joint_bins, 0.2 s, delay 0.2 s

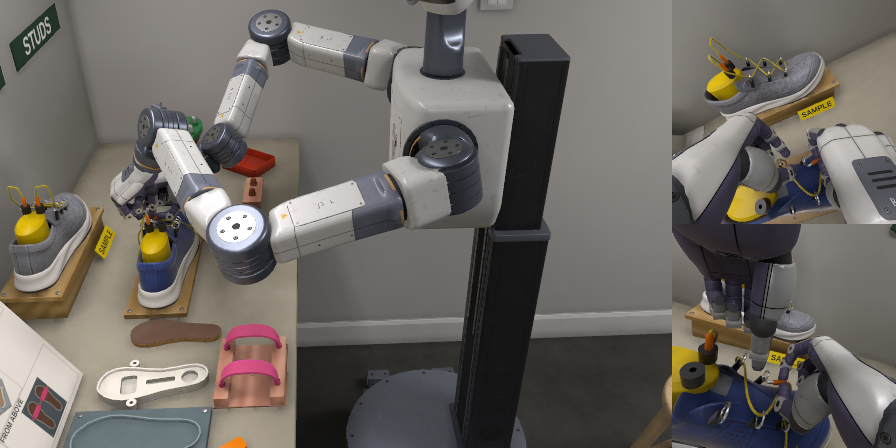R joints 99 29 -117 106 31 -61 122, 624 -54 91, 29 25 -92, 94 -23 23, 0, tips 16 38 105, 23 52 108, 7 45 62, -10 43 56, -22 42 51. L joints 78 17 -71 83 55 -85 72, 628 -8 139, -16 -21 -96, -98 -10 18, 4, tips 15 -34 125, 16 -61 126, 7 -44 74, -10 -40 66, -22 -39 60. Torso joints 632. Base. Camera 272 1180 870, -2 -84 -54, -100 3 -1

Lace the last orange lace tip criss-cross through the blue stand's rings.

128 127 130 124 140 129 138 1 128 128 128 128 128 128 128 128 128 128 128 128 128 128 128 129 126 129 124 131 125 129 10 128 128 128 128 128 128 128 128 128 128 128 128 128 128 128 128 128 128 128
